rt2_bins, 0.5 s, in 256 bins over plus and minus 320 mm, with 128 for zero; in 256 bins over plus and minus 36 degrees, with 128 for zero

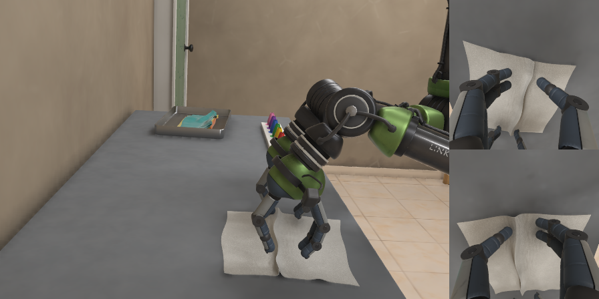R 428 -77 25, -1 0 -100, -100 4 1, 38, tips 0 -28 146, 12 27 147, -12 27 147. L 448 119 45, 2 0 -100, 100 6 2, 41, tips 0 30 145, 12 -28 147, -12 -28 147. Base. Camera 559 787 397, 0 -96 -28, -100 -2 5

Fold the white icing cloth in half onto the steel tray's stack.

0 128 128 128 128 128 128 178 128 128 128 128 128 128 128 128 128 129 128 127 128 128 128 172 128 128 128 128 128 128 128 128 128 128 128 128
